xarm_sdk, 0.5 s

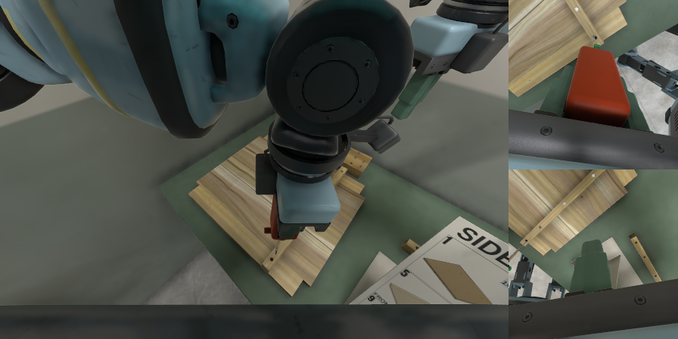R 463 -246 344, 1 0 -100, 34 -94 1, 0. L 316 -46 263, 0 1 -100, -100 -1 0, 42. Base. Head 0 50. Camera 191 0 516, 64 0 -77, 0 -100 0
right.set_servo_cartesian([463.0, -246.1, 344.1, 179.7, -0.5, 20.2])
right.set_gripper_position(0)
left.set_servo_cartesian([316.1, -45.9, 262.9, 179.9, 0.4, -89.7])
left.set_gripper_position(323)
base.move(0.0, 0.0, 0.0)
head.move(-0.1, 50.1)

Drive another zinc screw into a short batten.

right.set_servo_cartesian([462.9, -246.2, 344.1, 179.7, -0.5, 20.2])
right.set_gripper_position(3)
left.set_servo_cartesian([310.5, -37.1, 238.5, 179.9, -0.1, -89.7])
left.set_gripper_position(246)
base.move(0.0, 0.1, 0.0)
head.move(0.0, 50.0)
